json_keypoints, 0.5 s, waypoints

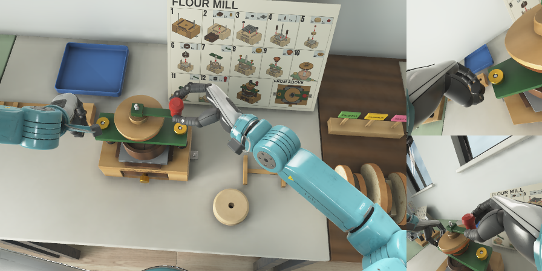R 474 -64 254, 0 91 -42, 97 11 24, 24, tips 15 27 125, 24 65 126, 6 65 126. L 471 176 145, -2 -3 -100, -95 -30 3, 24, tips 15 -27 124, 24 -67 126, 6 -65 124. Base. Camera 111 -128 918, 42 1 -91, 6 -100 2
{"right": {"points": [474.1, -172.5, 304.8, 452.9, -66.0, 249.2, 495.0, -61.2, 259.4], "thumb": [15.2, 26.6, 124.7], "index": [23.6, 65.3, 125.5], "middle": [6.2, 65.1, 125.5]}, "left": {"points": [473.2, 179.8, 265.1, 449.9, 169.1, 145.9, 491.7, 182.2, 144.6], "thumb": [14.6, -27.5, 124.0], "index": [24.0, -67.2, 125.8], "middle": [5.8, -65.4, 124.4]}, "base": [0.0, 0.0, 0.000]}

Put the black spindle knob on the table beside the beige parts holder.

{"right": {"points": [474.1, -172.7, 304.9, 454.1, -66.1, 249.7, 493.8, -61.5, 259.4], "thumb": [15.3, 28.6, 124.1], "index": [23.3, 63.6, 125.5], "middle": [6.2, 65.0, 125.6]}, "left": {"points": [473.8, 211.6, 160.9, 456.6, 205.8, 41.5, 485.4, 206.0, 40.8], "thumb": [16.1, -40.6, 120.4], "index": [22.6, -58.1, 123.6], "middle": [5.8, -60.6, 122.8]}, "base": [-0.2, 0.1, 0.000]}
